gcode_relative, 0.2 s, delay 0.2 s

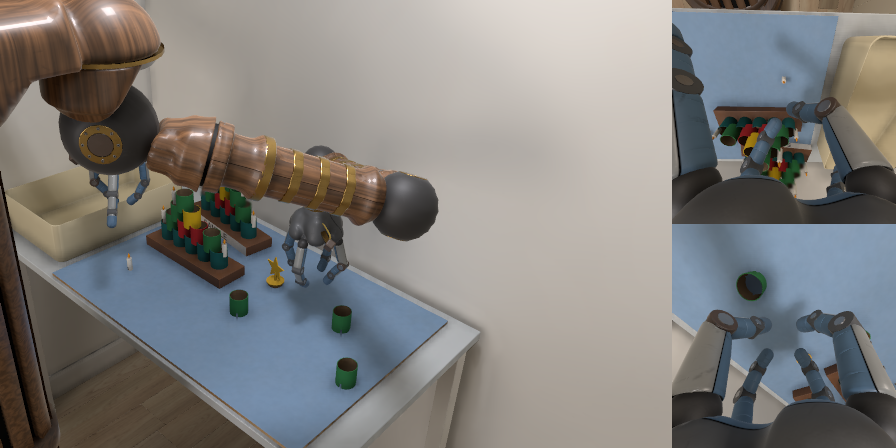R 619 -175 134, 0 0 -100, -18 98 0, 55, tips 0 -37 178, 38 0 179, 0 37 179, -38 0 178. L 429 289 222, 1 0 -100, -72 70 0, 17, tips 0 18 179, 144 0 160, 0 -19 178, -146 0 158. Base. Camera -380 -985 1021, 69 52 -50, 63 -77 7

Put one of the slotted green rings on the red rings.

T1 G91 G1 X3.4 Y-29.2 Z-13.2 A-0.3 B-0.2 C5.7 S55.0
T2 G91 G1 X0.0 Y0.0 Z0.0 A0.0 B0.0 C0.0 S17.3
